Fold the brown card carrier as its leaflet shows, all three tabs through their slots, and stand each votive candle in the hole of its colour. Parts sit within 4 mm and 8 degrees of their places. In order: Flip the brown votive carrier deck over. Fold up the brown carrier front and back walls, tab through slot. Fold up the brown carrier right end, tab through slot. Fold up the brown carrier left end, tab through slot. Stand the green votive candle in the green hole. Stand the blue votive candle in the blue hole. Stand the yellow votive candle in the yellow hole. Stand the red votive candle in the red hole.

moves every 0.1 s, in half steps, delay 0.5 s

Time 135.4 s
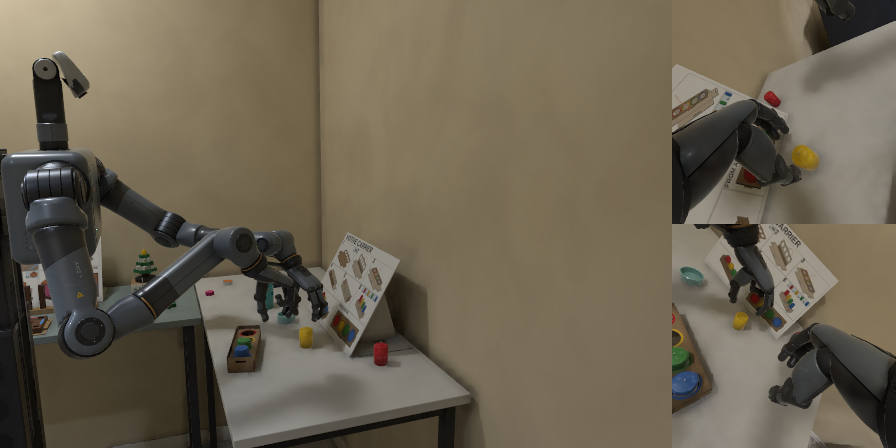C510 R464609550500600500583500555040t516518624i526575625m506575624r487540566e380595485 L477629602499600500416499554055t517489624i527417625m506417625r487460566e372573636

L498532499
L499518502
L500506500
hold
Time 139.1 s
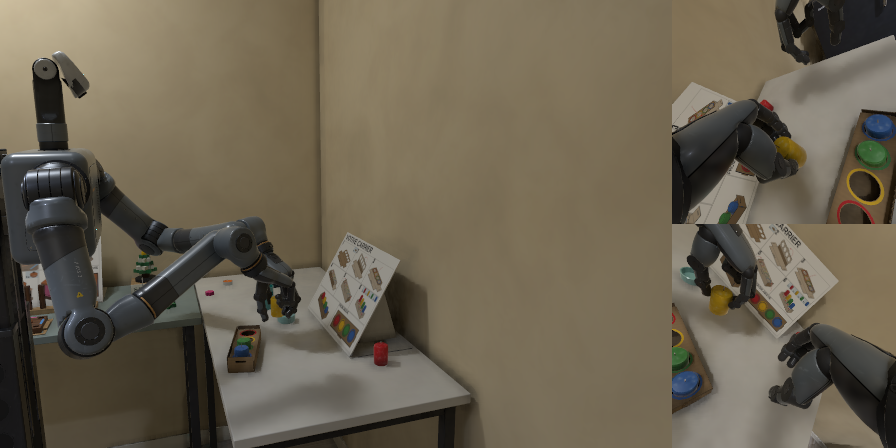C510 R464609550500600500583500556040t516518624i526575625m506575624r487540566e380595485 L452618597500600500415500553031t517478624i525431625m506431625r487458557e350584647

Lt502487498i500505499m500508497
hold
Lt501487498
hold
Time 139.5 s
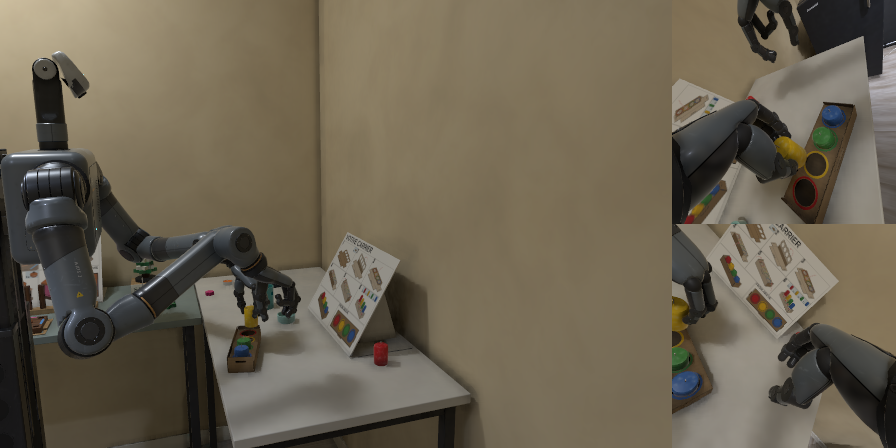C510 R464609550500600500583500556040t516518624i526575625m506575624r487540566e380595485 L436627594499600500415500553031t516478624i525431625m506431625r486457556e337589648

L500502500499498502500
L503512499500498512500
L507520497498500522500
L509524497497500527500t500486497
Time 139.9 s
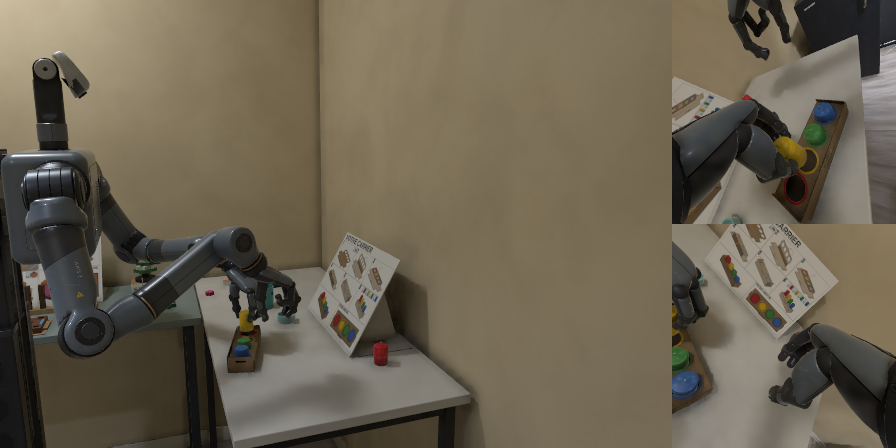C510 R464609550500600500583500556040t516518624i526575625m506575624r487540566e380595485 L436627594499600500415499553031t517479624i526431625m506431625r486457556e337589648

L507526497498500525500t500484496i500506498m500509497
L504524498499500516500t501483496i500507498
L501518498t501482496m500510496
L504510500t501485497i500506499m500509497
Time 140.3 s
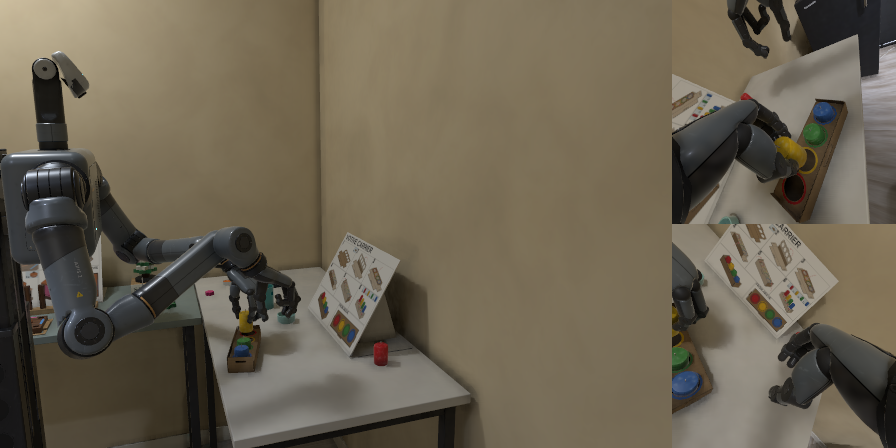C510 R463609550500600500583500555040t516518624i526575625m506575624r487540566e380595485 L436629594493600499415495552031t517479624i526431625m506431625r486457556e341588647

L509506501t501488497i500504499m500508497
L503508499500500488500
L491512499502500478500
L483516501502500471500t501486497i500505499
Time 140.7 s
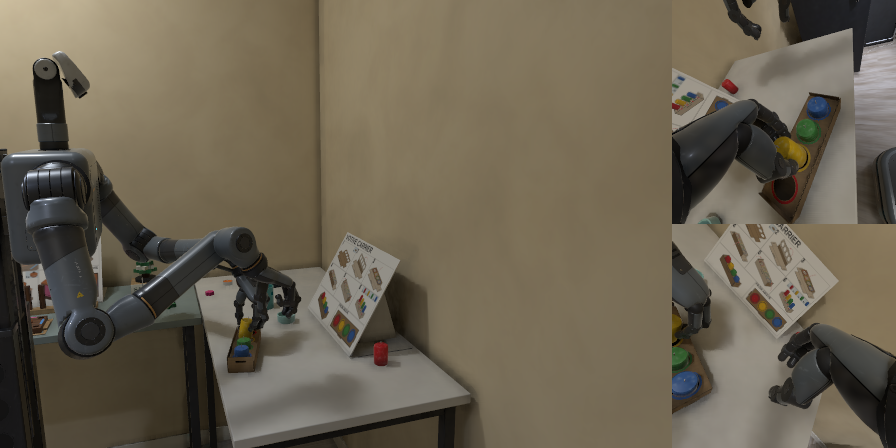C510 R464609550500600500583500555040t516518624i526575625m506575624r487540566e380595485 L436634593478598498417482553031t517478624i525431624m506431625r486457556e346587645

L483520501501500472500t501487498
L487524499501500484500t501486498
L494526498t501487498
hold
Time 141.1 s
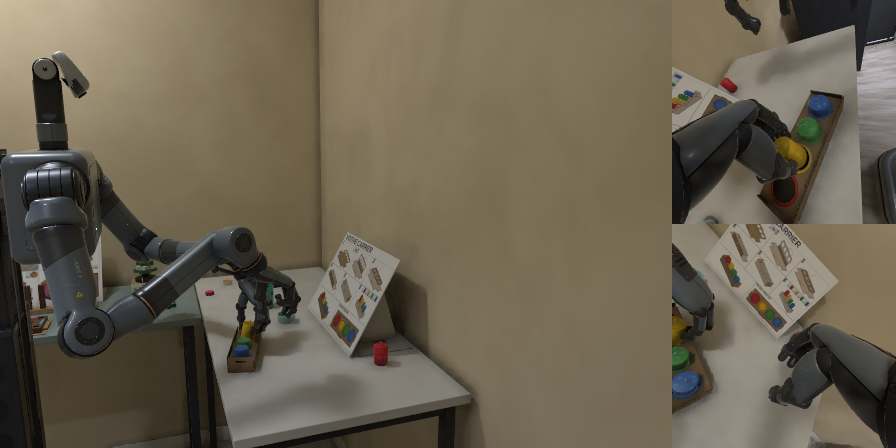C510 R464609550500600500583500555040t516518624i526575625m506575624r487540566e380595485 L437636593484599498416487553031t517479623i526431624m506431625r486457556e343588645

L500506500
Lt501486497
hold
Lt501489498i500504499m500506498
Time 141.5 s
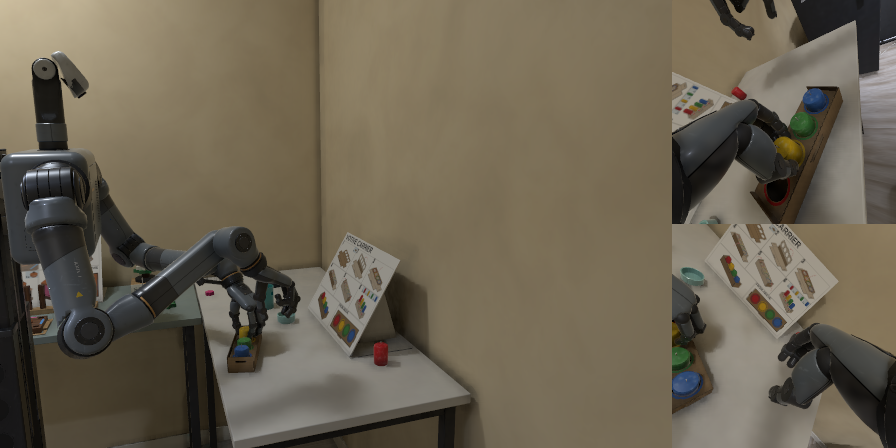C510 R463609550500600500583500556040t516518624i526575625m506575624r487540566e380595485 L435641593499600499415500553031t517479624i526431624m506431624r486457556e335591644

Lt500496500i500501500m500502500
Lt500501500i500499500m500499500
Lt500501500
Lt500502500i500498500m500498500
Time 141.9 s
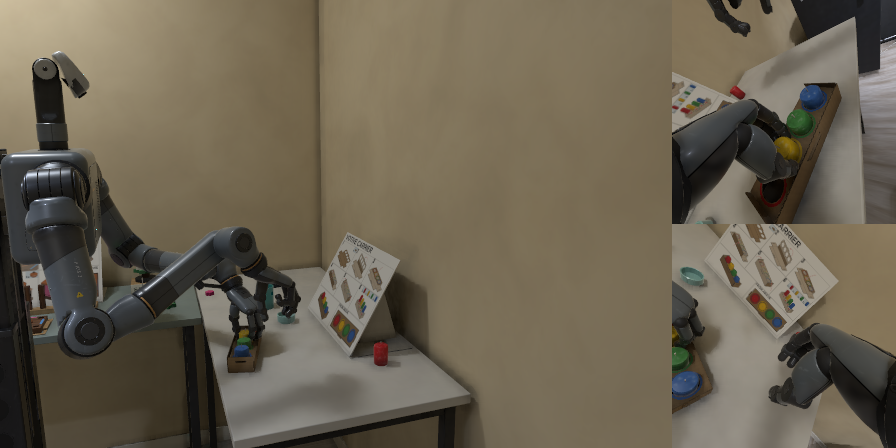C510 R464609550500600500583500556040t516518624i526575625m506575624r487540566e380595485 L435642593499600499415500553031t517479624i525431624m506431624r486457556e335591644

Lt500503500i500497500m500497500
Lt500504500i500496500m500496500
Lt500504500i500496500m500496500
Lt500505500i500496500
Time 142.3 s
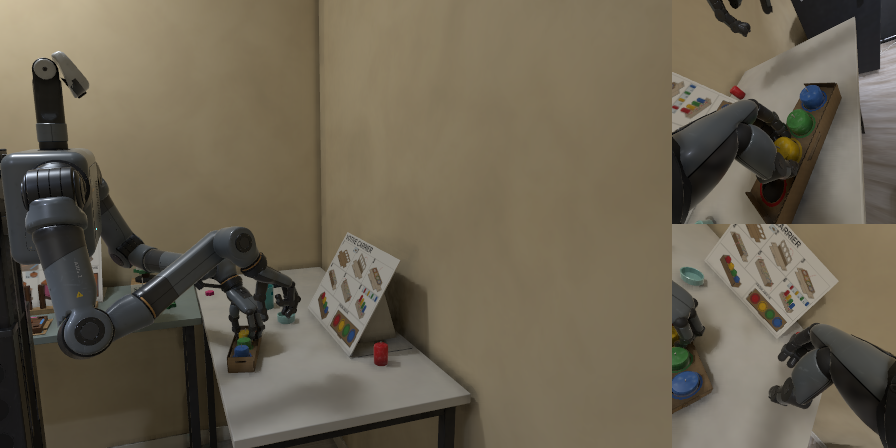C510 R464609550500600500583500555040t516518624i526575625m506575624r487540566e380595485 L435642593499600499415500553034t517480624i526431624m506430624r486457556e335591644

hold
Lt500505500
hold
L500498500t501505500
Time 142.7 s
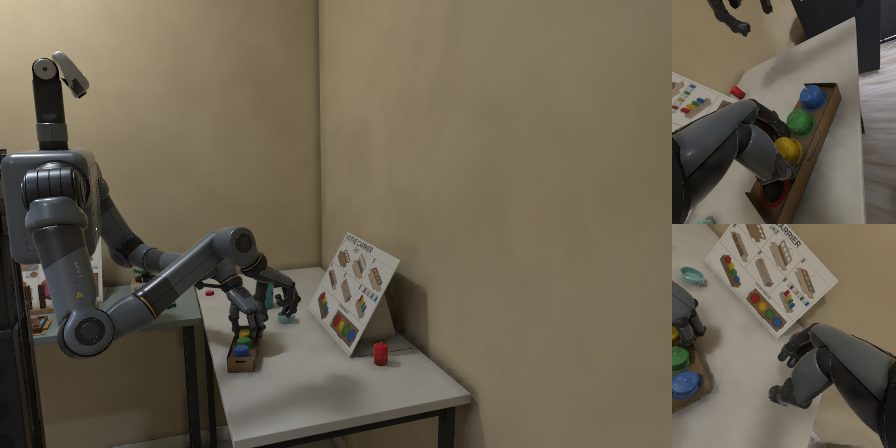C510 R464609550500600500583500555040t516518624i526575625m506575624r487540566e380595485 L435642593499600499415499553038t517481624i526428624m506427624r486457556e335591644

L499472502m500499501
L498442506
L490426522500492500500t500499500i500501500r500501502
L481424540500486500500t500496500r500501505
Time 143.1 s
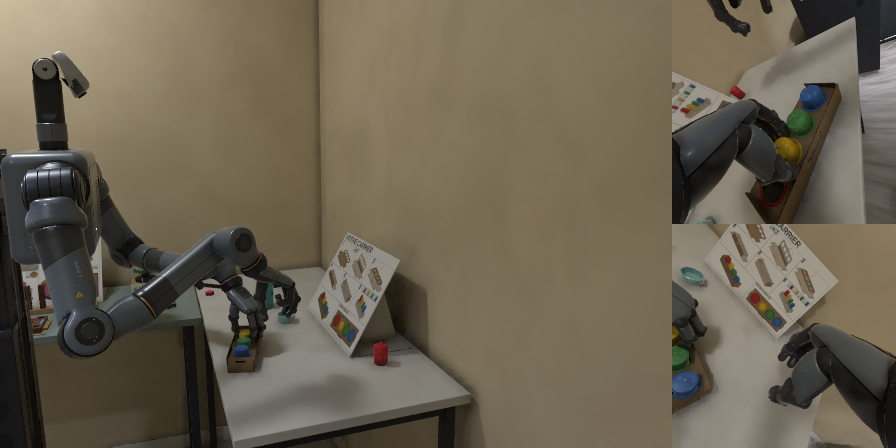C510 R464609550500600500583500555040t516518624i526575625m506575624r487540566e380595485 L435642593499600499415499553041t516483623i526426624m506426624r486457556e335591644

L471432560500480500500t500495500i500500501r500503506
L464440574500474500500r500502506
L459454586502470501500r500501505
L456468591502470501500r500500504
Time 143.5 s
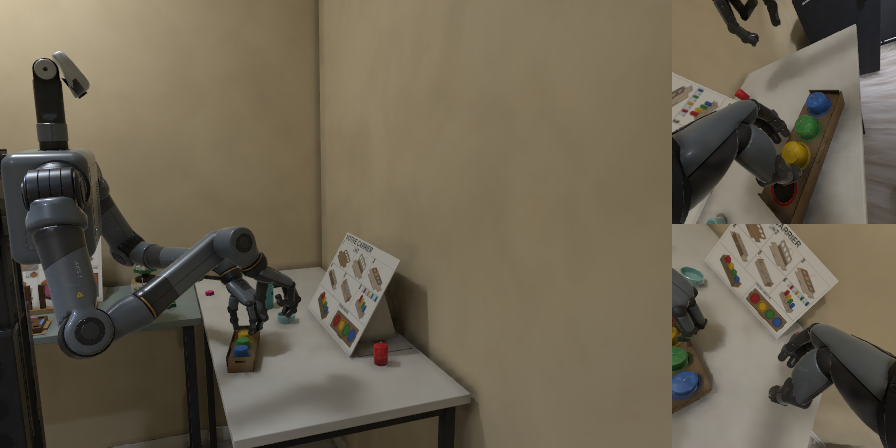C510 R464609550500600500583500556040t516518624i526575625m506575624r487540566e380595485 L434632595499600499414500551045t517487624i526425624m506425625r486457556e334590647

L454480594499468502500
L456486595500468500500
L458488592502468501500i500500499
L457488589502470501500
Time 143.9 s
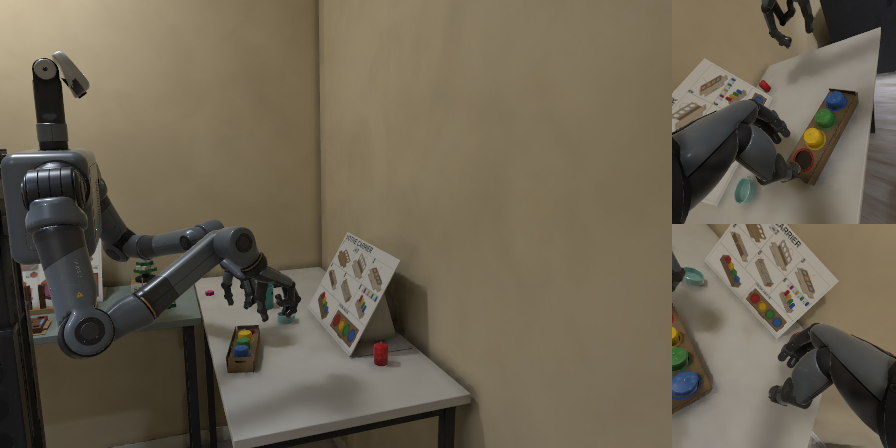C510 R464609550500600500583500556040t516518624i526575625m506575624r487540566e380595485 L427619610500600500406500534041t517482624i526425625m506425625r487460564e324588653

L459486586502470501500
L462482582502472501500
L464478579502474501500
L466478571500476500500
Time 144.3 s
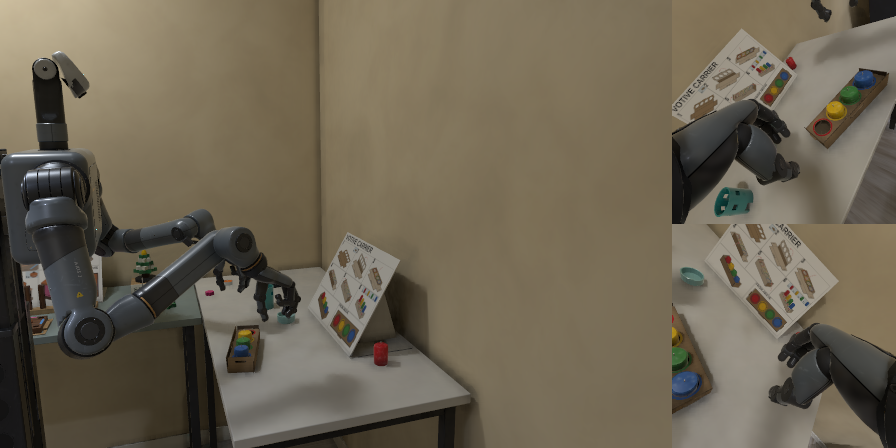C510 R464609550500600500583500556040t516518624i526575625m506575624r487540566e380595485 L417615630500600499401500511041t517482624i526425625m506425625r487460566e309584656

L477486543500484500500
L491494513
hold
L503500499
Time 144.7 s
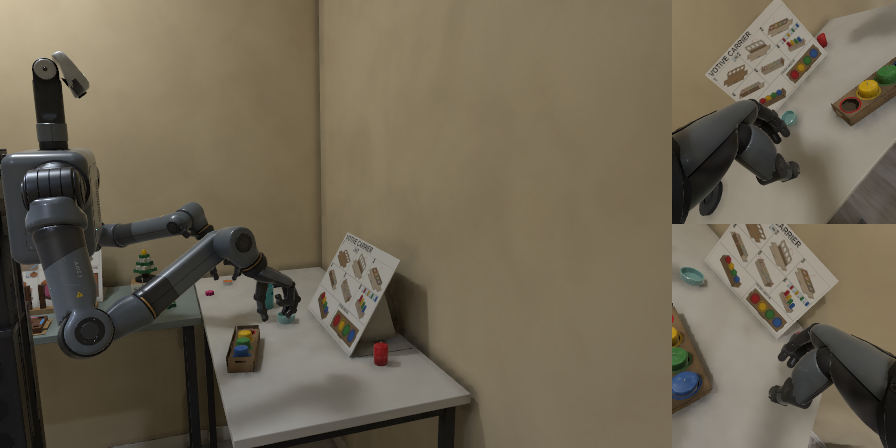C510 R464609550500600500583500556040t516518624i526575625m506575624r487540566e380595485 L409611648500600500400500490041t517482624i526425624m506425625r487460566e297581657

hold
hold
B504500500
B517500500
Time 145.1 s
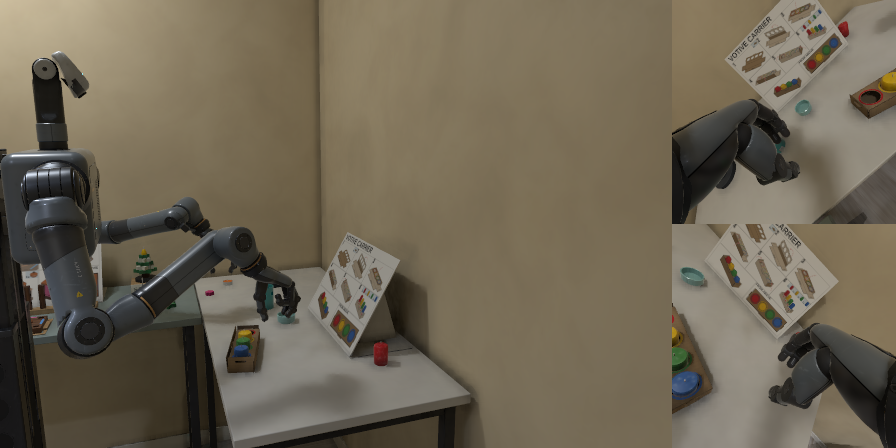C510 R464609550500600500583500556040t516518624i526575625m506575624r487540566e380595485 L406610654500600500401500483041t517482624i526425624m506425625r487460566e294579657

B533500500
B542500500
B542500500
B533500500
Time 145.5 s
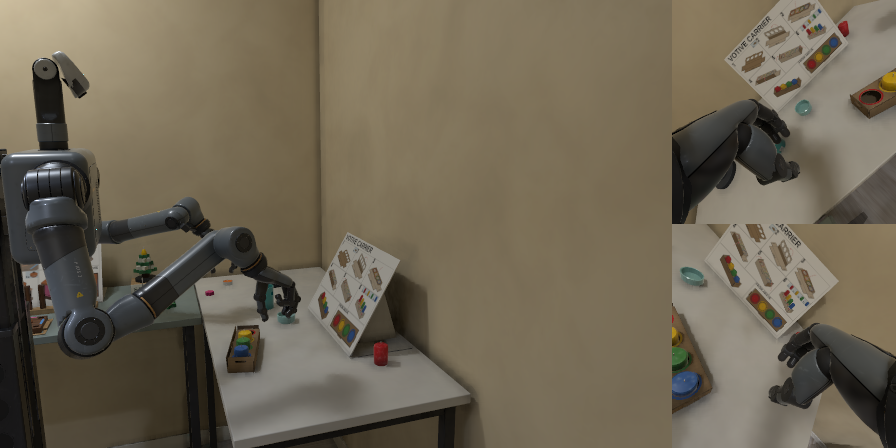C510 R464609551500600500583500555040t516518624i526575625m506575624r487540566e380595485 L406609654500600500401500483041t517482624i526425624m506425625r487460566e295579657

L492496497500500500500 B516500500
hold
hold
hold
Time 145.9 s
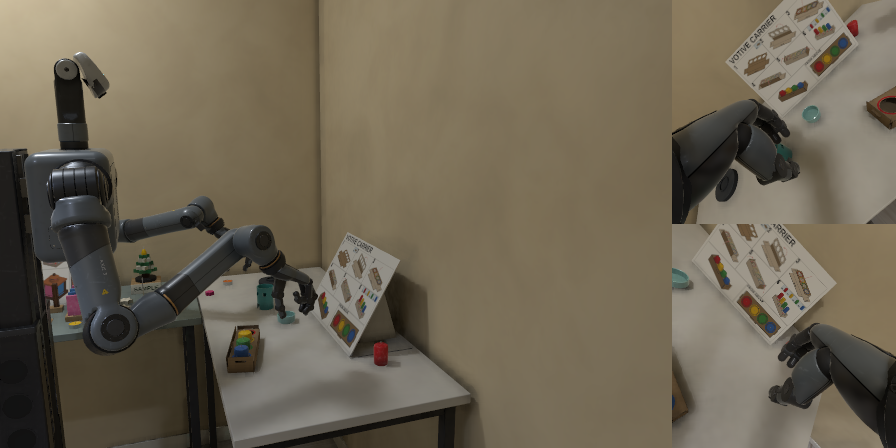C510 R480610557499600499583501555040t516518624i526575625m506575624r487540566e395595491 L422610660499600500401499483041t517482624i526425624m506425625r487460566e310579663

hold
hold
hold
hold
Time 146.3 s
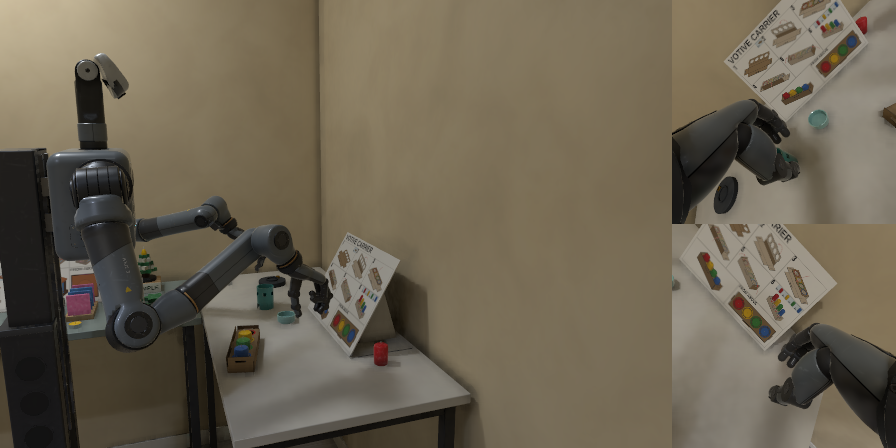C510 R482609558500600500583500555040t516518624i526575625m506575624r487540566e399595492 L424609661499600500401499483041t517482624i526425624m506425625r487460566e314579665

hold
hold
R542518515500506500500t500498500i500502500m500502500
R582532529500512500500t500493500i501508500m500508500
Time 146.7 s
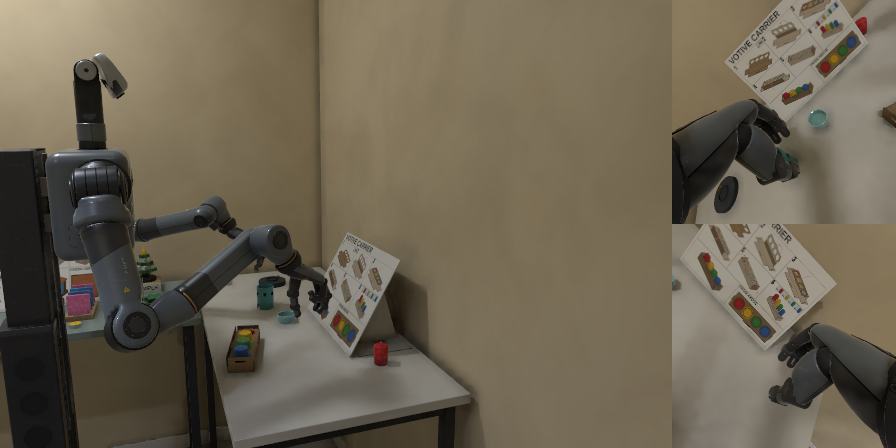C510 R483609558500600500583501555040t516518624i526575625m506575624r487540566e398595492 L425610662499600500401499483041t517482624i526425624m506425625r487460566e314579665

R600534536500514500500
R602526537500514500500
R599522535500514500500
R595522533499514497500
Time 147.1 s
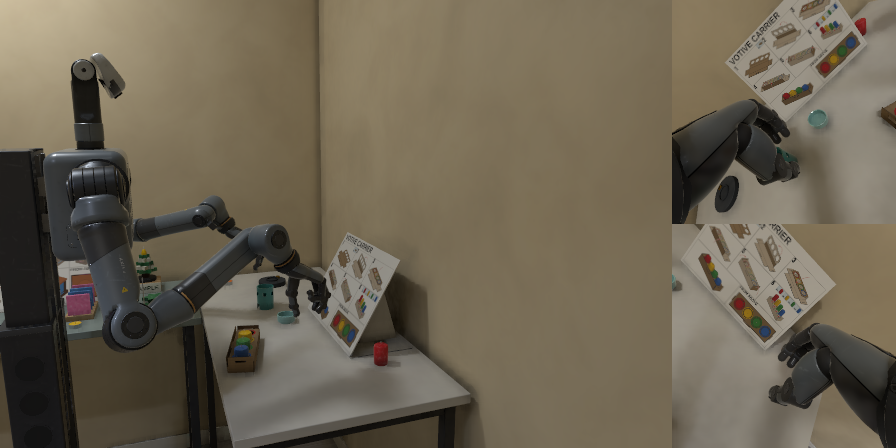C510 R485610559500600500584500554041t516518624i526575625m506575624r487540566e400595494 L425610661499600500401499483041t517482624i526425624m506425625r487460566e314579665

R589530531499514497500
R582540529501514498500
R575550527501512498500
R566550523500510496500
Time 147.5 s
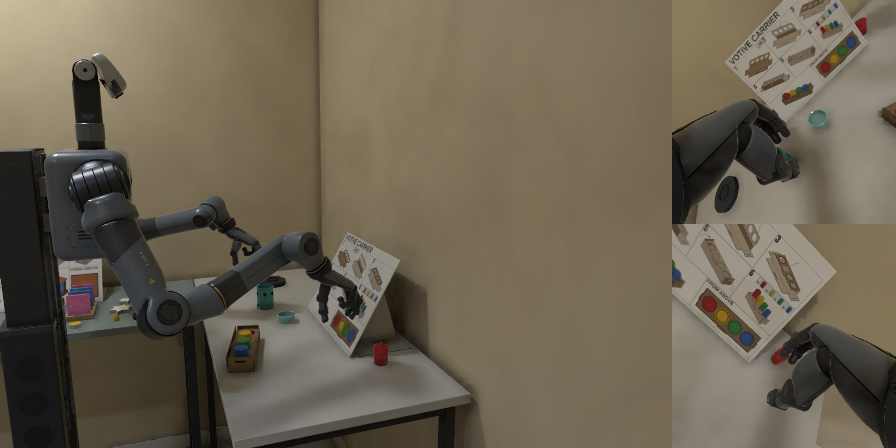C510 R507617566498600499589502545055t516511624i527583625m506583624r487540566e415591505 L425610661499600500401499483041t517482624i526425624m506425625r487460566e313579665

R539532513
R512512503
hold
hold
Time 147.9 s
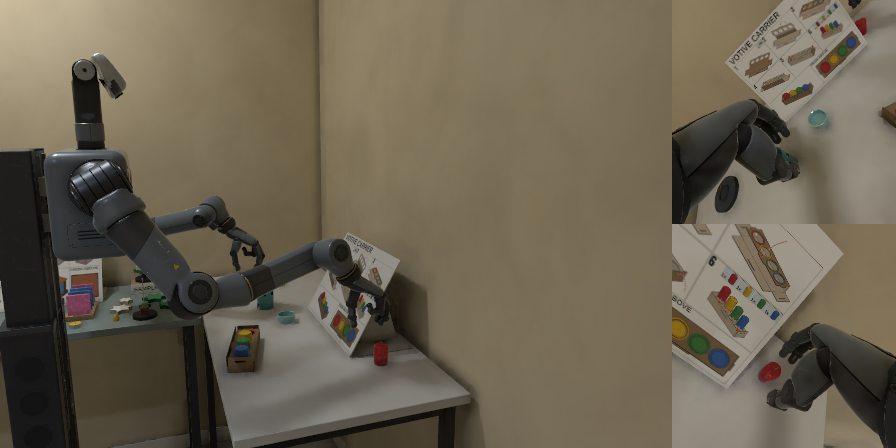C510 R525625572498600499593502536055t516511624i527583625m506583624r487540566e426584517 L425610661499600500401499483041t517482624i526425624m506425625r487460566e313579665

R499500502500500500500
hold
R502504501
R504520498
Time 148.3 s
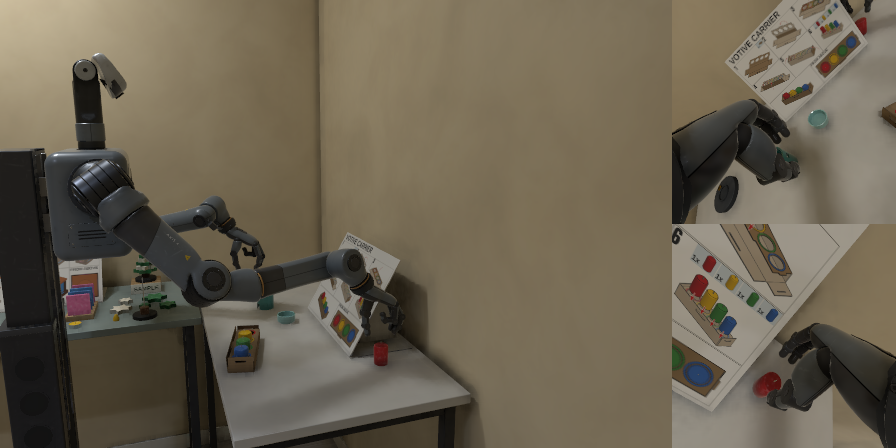C510 R530629574500600500594501534055t516511624i527583625m506583624r487540566e429581521 L425610661499600500401499483041t517482624i526425624m506425625r487460566e313579665

R504540493
R504548493
R502544497
R501538498
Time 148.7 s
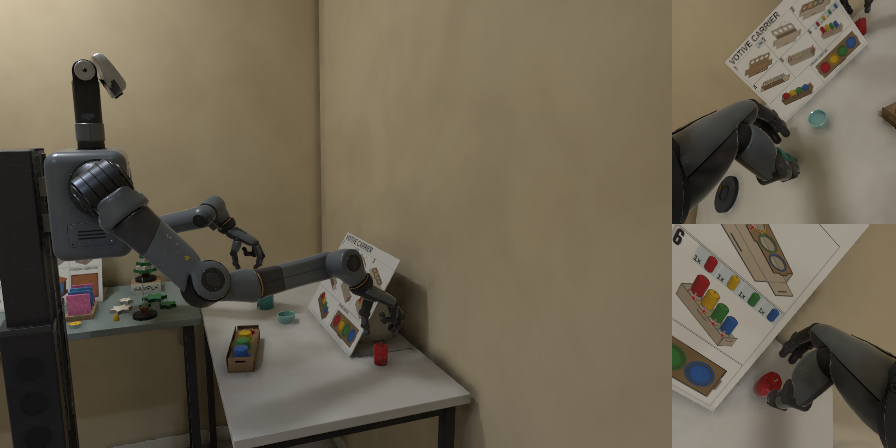C510 R530630574500600499594501534055t516511624i527583625m506583624r487540566e429581521 L425610661499600500401499483041t517482624i526425624m506425625r487460566e313579665

R499532497
R498518499
hold
hold
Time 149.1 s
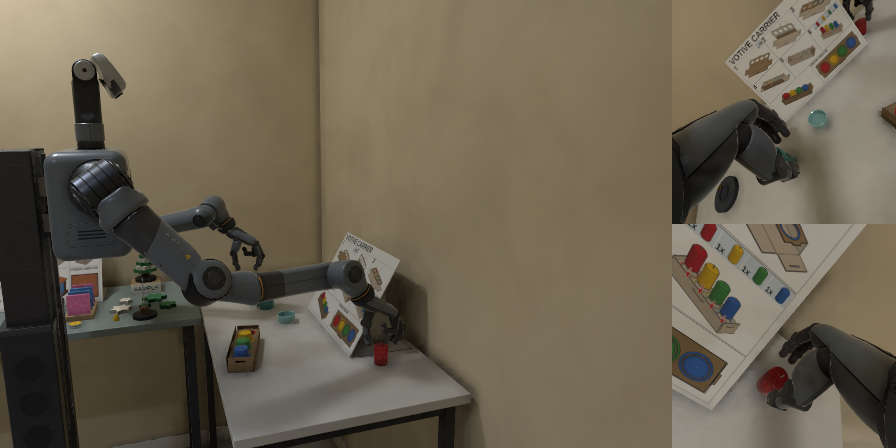C510 R530638573499600499594501534055t516511624i527583625m506583624r487540566e429581523 L425610661499600500401499483041t517482624i526425624m506425625r487460566e313579665

hold
Rt501504500i500497500m500497500
Rt501507500i500495500m500495500
Rm500495500
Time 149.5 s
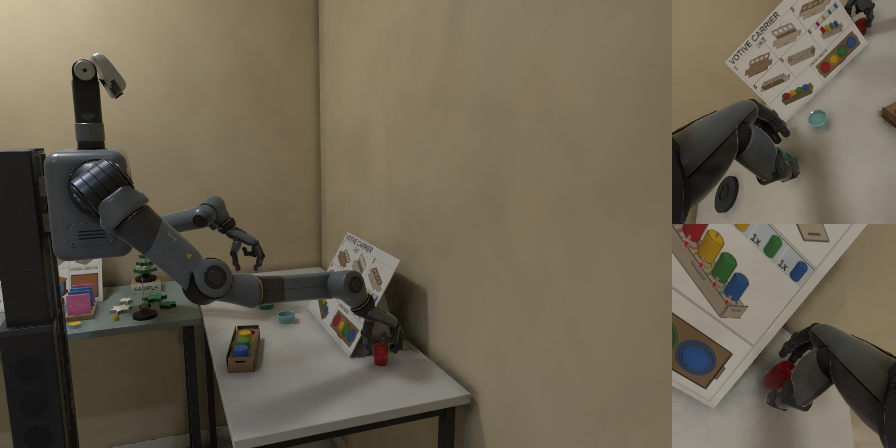C510 R530643573500600500594501534055t516511624i527583625m506583624r487540566e429581524 L425610661499600500401499483041t517482624i526425624m506425625r487460566e313579665

Ri500495500m500495500
Rt500504500i500495500m500495500
Ri500495500m500495500
Rt499504500i500495500m500495500
Rt500504500i500495500m500495500
Rt500504500i500496500m500495500
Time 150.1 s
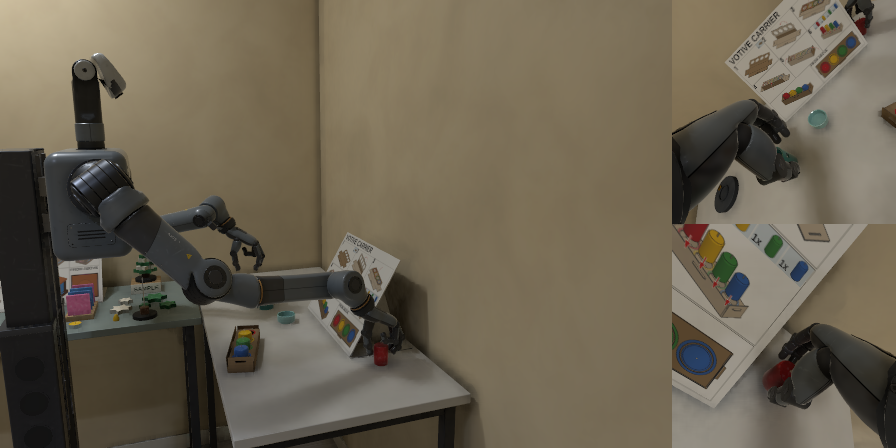C510 R530643573500600500594501534044t517517624i526578625m506578624r487540566e429581524 L425610661499600500401499483041t517482624i526425624m506425625r487460566e313579665

Rt500499500i500496500m500501500
Ri500498500m500501500
Rt500507499m500497499
R500500500t501513497i500497499m500494498r500500497
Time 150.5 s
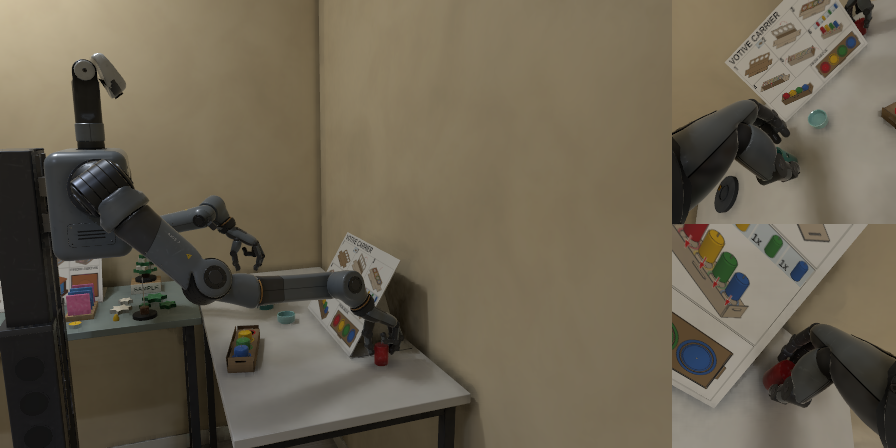C510 R530643573500600500594501534034t517521624i526571625m506572625r487540566e429581524 L425610661499600500401499483041t517482624i526425624m506425625r487460566e313579665

Rt501509498i500498499m500496499
Rt501509498i500497499m500495499r500500497
Rt501510498i500495499m500494498r500500497
Rr500500497
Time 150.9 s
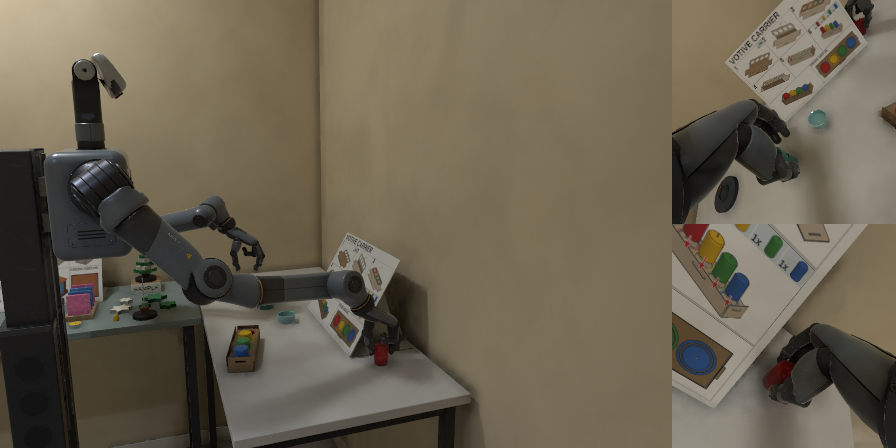C510 R530643573500600500594501534033t517520624i526569625m506572625r487540566e429581524 L425610661499600500401499483041t517482624i526425624m506425625r487460566e313579665

Rr500500497
Rr500500497
R500494500
R499468497r500501498
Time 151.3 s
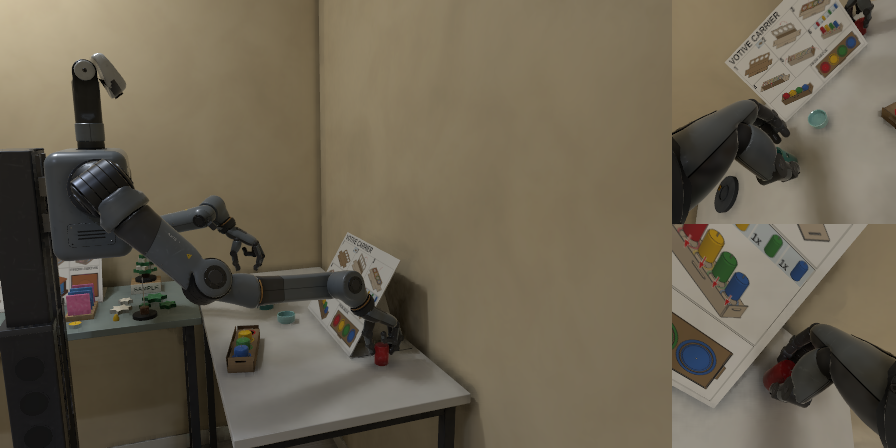C510 R530643573500600499594501534031t517523623i526570624m506571625r487541563e429581524 L425610661499600500401499483041t517482624i526425624m506425625r487460566e313579665

R493442493
R464438486500498500500t500511498m500494498r500501498
R433448478500496500500r500501499
R409462475500494500500t501513498i500494499m500493498r500501499
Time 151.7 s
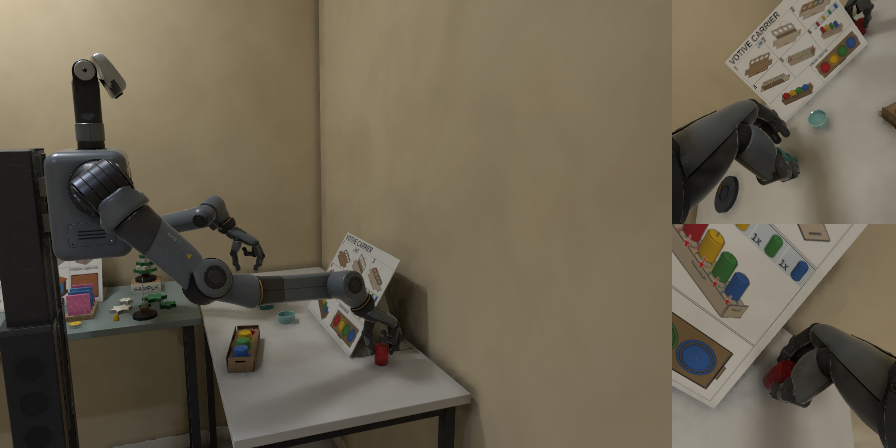C510 R530643573500600500594501534031t517523623i526569624m506571624r487541559e429581524 L425610661499600500401499483041t517482624i526425624m506425625r487460566e313579665

R397474475501492503500t501515497m500492498
R393482481501492503500i500493499e429536445
R393484493499492502500
R393488507499490502500
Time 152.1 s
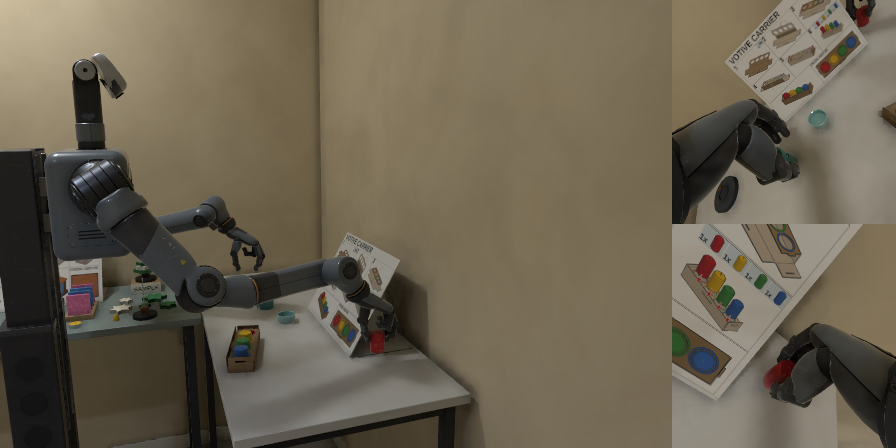C510 R523631571500600500593500536031t517523623i526569624m506571624r487542557e423586516 L425610661499600500401499483041t517482624i526425624m506425625r487460566e313579665

R395492523501490503500
R402498537501490503500
R409500549499490502500
R415502555499488502500
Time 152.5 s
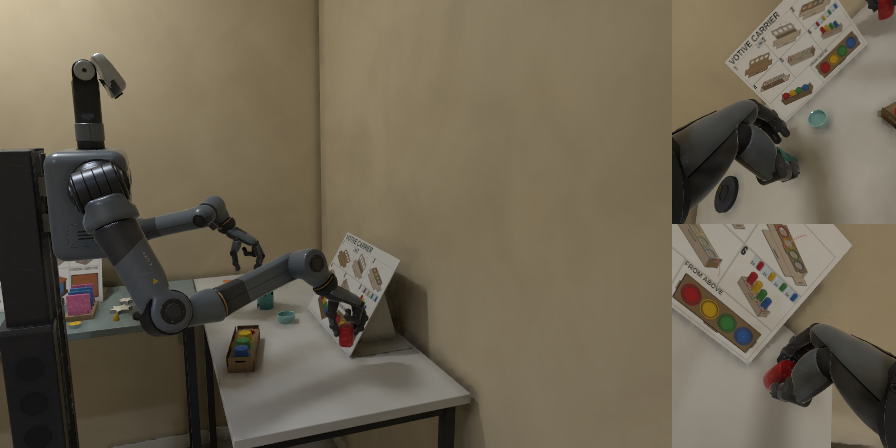C510 R501626567501600500591500541030t517523623i526569625m506571625r486543557e408595505 L425610661499600500401499483041t517482624i526425624m506425625r487460566e314580665

R418502557500488500500
R419502560500490500500
R421502561501490503500t501513497i500494498
R421502561501490503500t501515496e481504514
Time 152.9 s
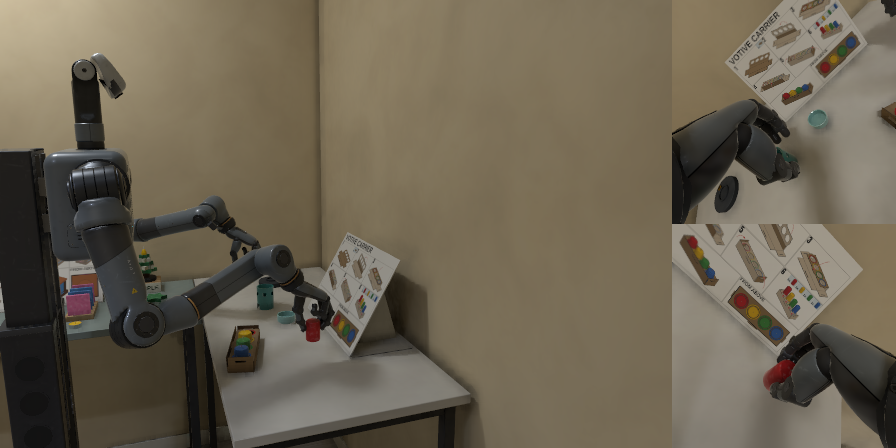C510 R480625574500600500588500547030t517523623i526569625m506571625r486543557e396598503 L425610661499600500401499483041t517482624i526425624m506425625r487460566e314579665

R422504559500490500500e496500502
R422504559500490500500t501513497e502500501
R422502559502490501500t501515497m500491497e501502510
R421502561502490501500e512500510
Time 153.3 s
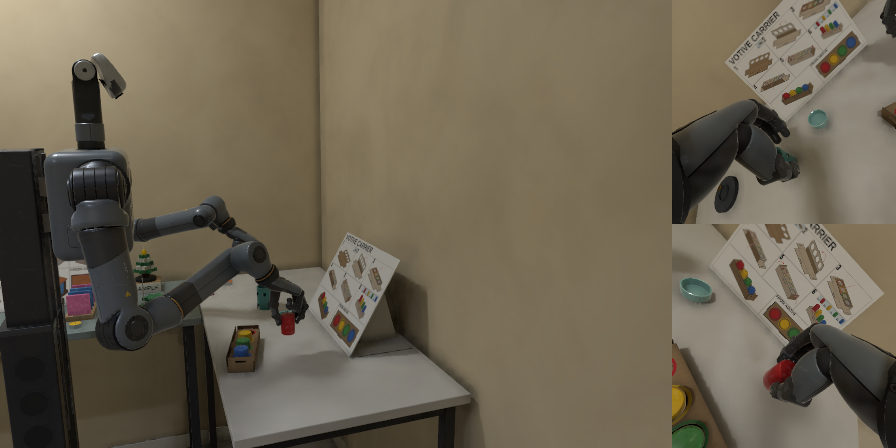C510 R463626587500600500584500554030t517523623i526569625m506571625r486543557e389600506 L425610661499600500401499483041t517482624i526425624m506425625r487460566e314579665

R426502557500490500500e513498513
R453502532e505500510
R484500511e500500504
R500500500501498503500t501512498i500495499m500493498
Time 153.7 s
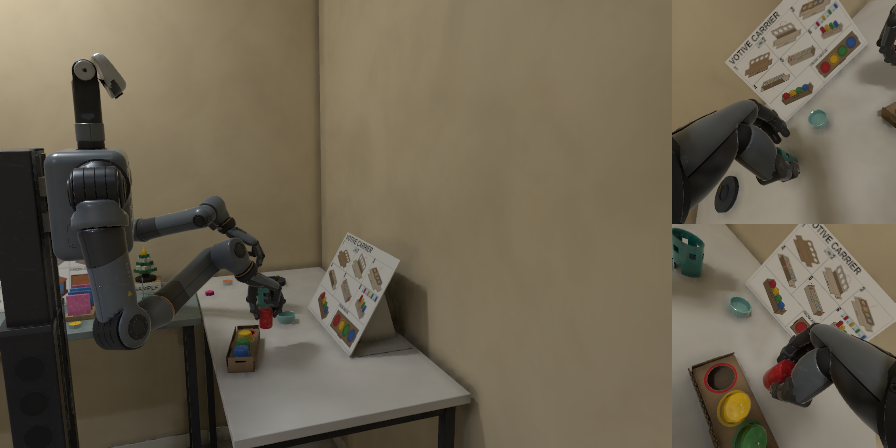C510 R446626599500600500580500560030t517523623i526569624m506571625r486543557e388600507 L425610661499600500401499483041t517482624i526425624m506425625r487460566e313579665

Rt501510498i500496499m500494498
R501500498
hold
R500502500
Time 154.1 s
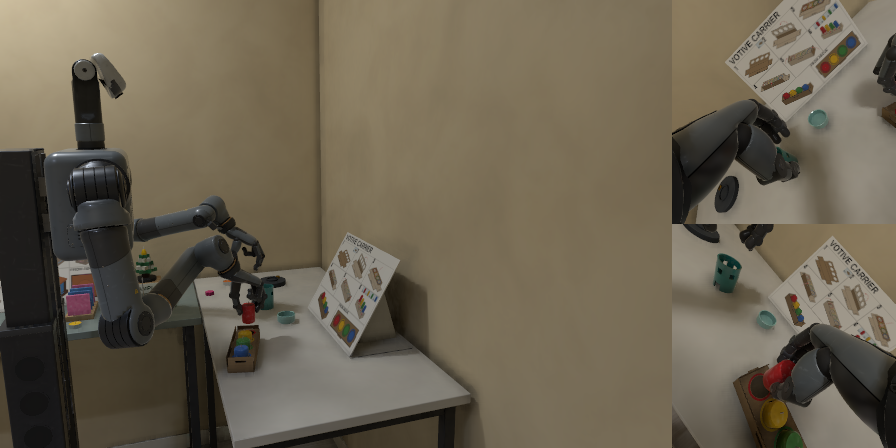C510 R435627607500600499577500563030t517523623i526569624m506571624r486543557e389600509 L425610662499600500401499483041t517482624i526425624m506425625r487460566e313579665

R500512500500500512500
R501522498499500523500e517498504
R501528498499500528500t501511498e532494499
R504528498498500525500t501513497i500495499m500493498e527496503
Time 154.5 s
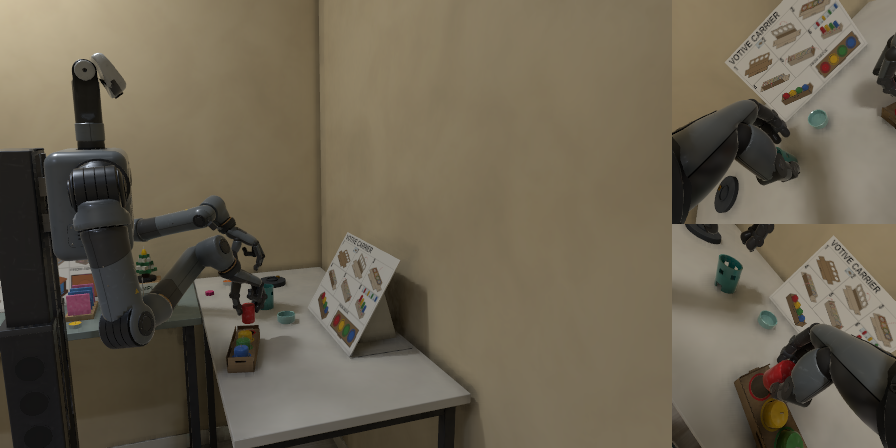C510 R435627607499600499577501564031t517523624i526569624m506571624r486543557e390600509 L425610661499600500401499483041t517482624i526425624m506425625r487460566e313579665

R501526498499500516500t501515497i500494499m500492498e509498504
R500520500t501513497m500493498
R504512500t501511498i500495499
R510506499499500497500t501510498i500496499
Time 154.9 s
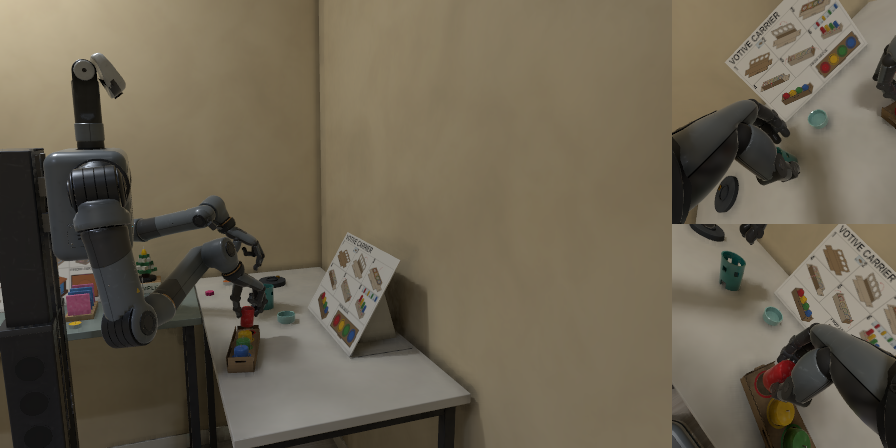C510 R435631607486599499576511564031t517523624i526569624m506571624r486543557e393600509 L425610661499600500401499483041t517482624i526425624m506425625r487460566e313579665

R504506500500500488500
R491512499502500478500m500494498e472504489
R482518498501502472500t501511498i500495499m500493498e462506485
R481520500502500475500
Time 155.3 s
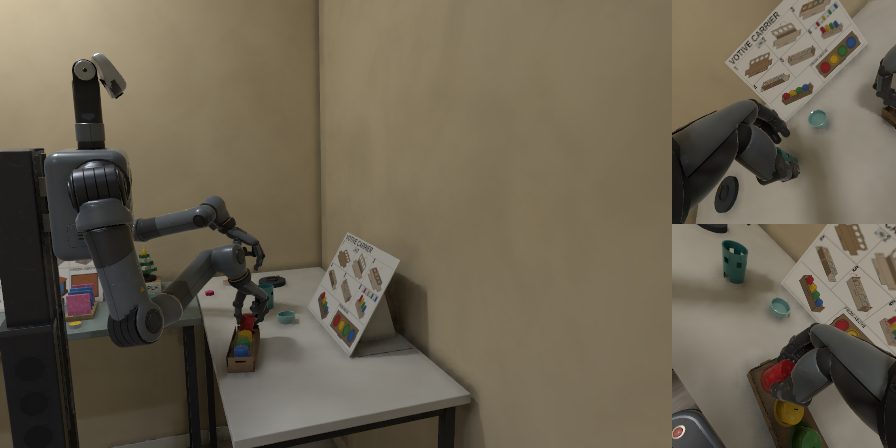C510 R435635607479598498575517564030t517523623i526569624m506571625r486543557e394600509 L425610661499600500401499483041t517482624i526425624m506425625r487460566e313579665

R488524500501500484500t500510498
R496524500m500494498
R498516499
R498506499i500496499
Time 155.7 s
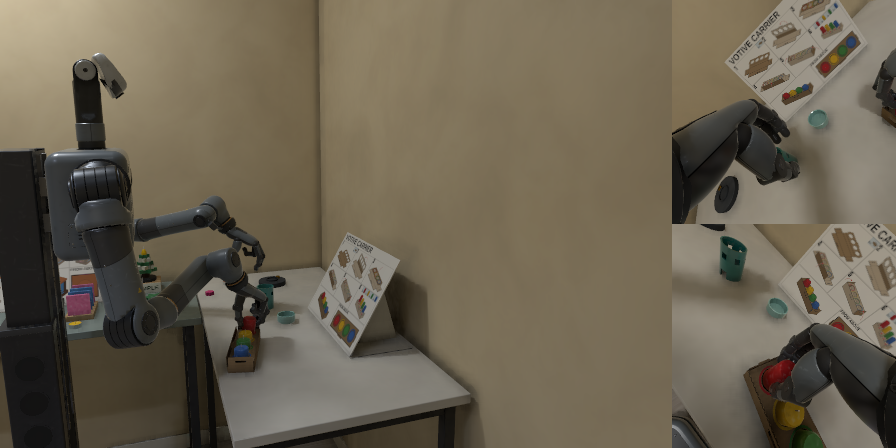C510 R435638607492600499577507564031t517523623i526569624m506571625r486543557e390600508 L425610661499600500401499483041t517482624i526425624m506425625r487460566e313579665

Rt501513497i500496499m500494498
Rt501514497i500495499m500493498
Rt501511498m500494499
Rt500503500i500498500m500498500
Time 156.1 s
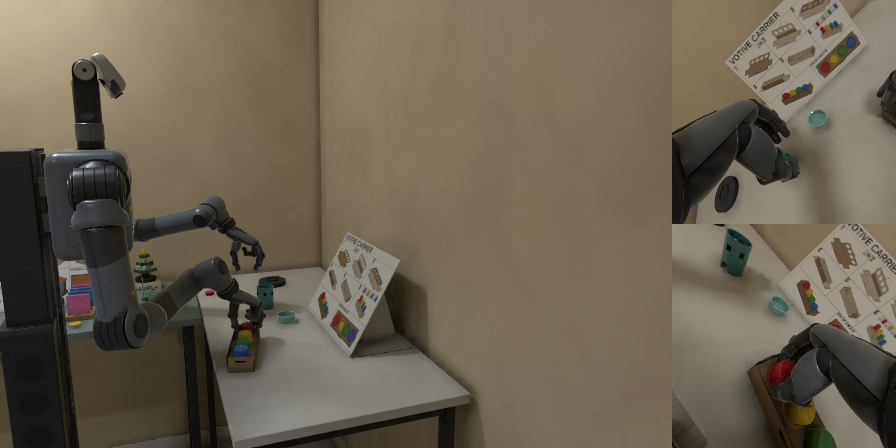C510 R434642607500600500577500564030t517522623i526569624m506570624r486543557e388600506 L425610661499600500401499483041t517482624i526425624m506425625r487460566e313579665

Rt500499500i500501500m500501500
Rt500498500
Rt500498500i500503500m500502500
Rt500498500m500503500
Rt500498500i500503500
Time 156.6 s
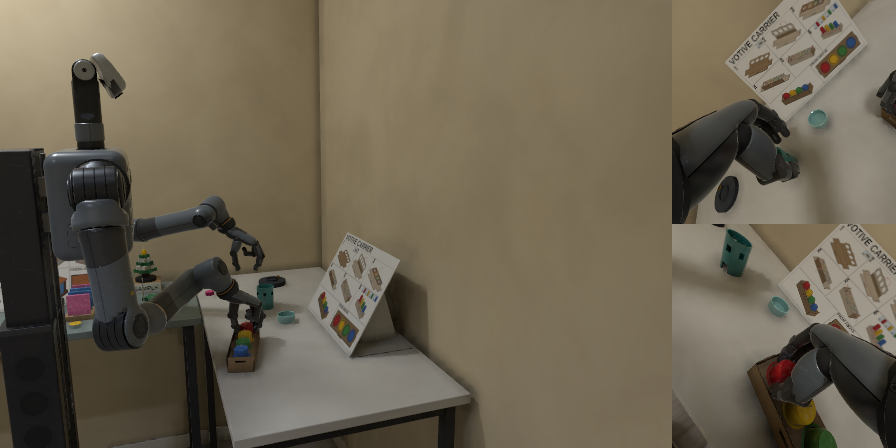C510 R434642607500600500577500564031t517522624i526569624m506571624r486543557e388600506 L425610661499600500401499483041t517482624i526425624m506425625r487460566e313579665

Rt500497500i500503500
Ri500503500
Ri500503501m500502501
R500500500t500497500i500503501
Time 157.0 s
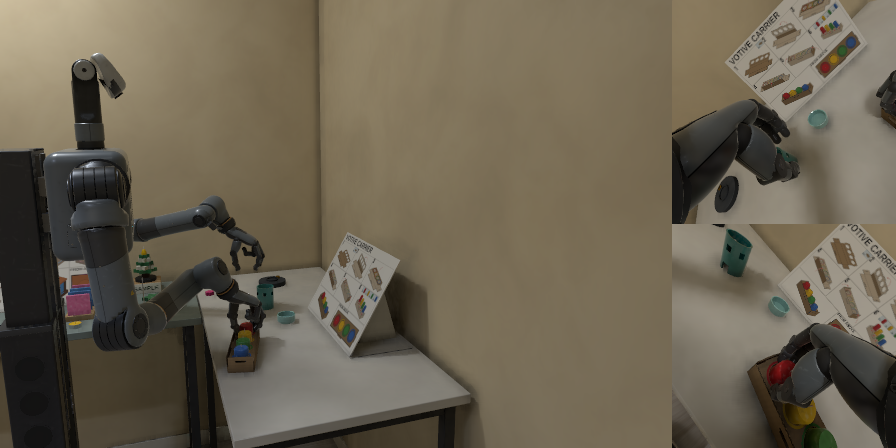C510 R434642607500600500577500564034t517521623i526570624m506572624r486543557e388600506 L425610661499600500401499483041t517482624i526425624m506425625r487460566e313579665

R500474500t500496500
R500444500i500503500
R500424500i500500499m500499500r500500501
R500420500t500501500i500499500m500499500r500499505
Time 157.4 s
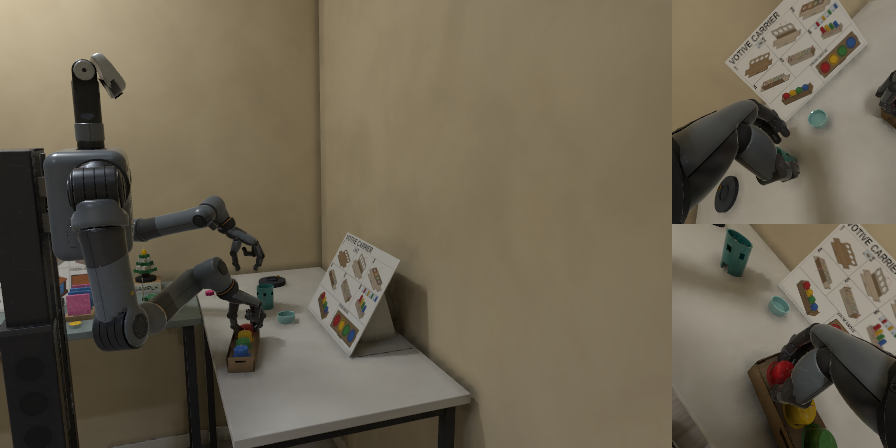C510 R434642607500600500577500564035t517520623i526571624m506573624r486543557e388600506 L425610661499600500401499483041t517482624i526425624m506425625r487460566e313579665

R500416500i500500501r500498506
R502412501r500498507e538494515
R502410501t500501500r500499505e555490514
R501418498e544492521
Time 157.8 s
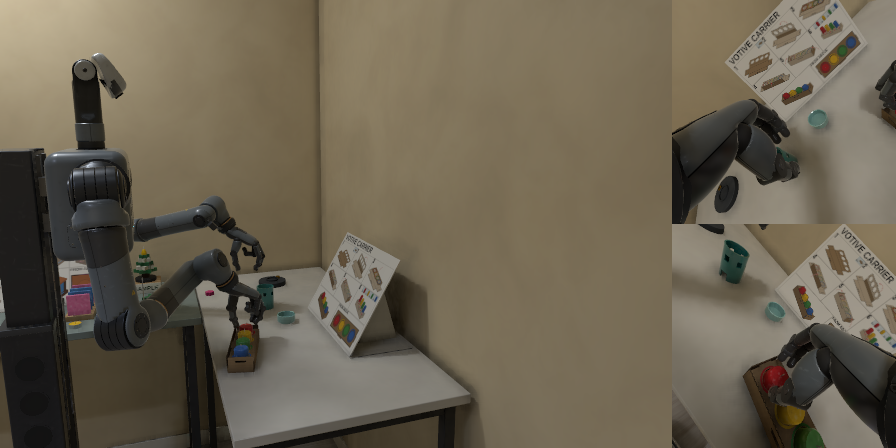C510 R434632607499600500577501564041t517517623i526574624m506575625r486543557e388600507 L425610661499600500401499483041t517482624i526425624m506425625r487460566e313579665

R500450500r500500502
R500480500
hold
R500500500
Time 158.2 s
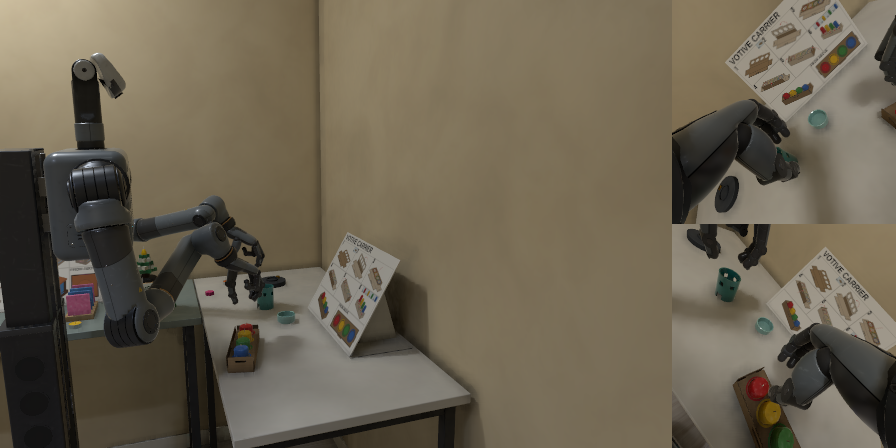C510 R434613607500600500577500564039t517518623i526574625m506574625r487540565e395599511 L425610661499600500401499483041t517482624i526425624m506425625r487460566e313579665

hold
hold
hold
hold
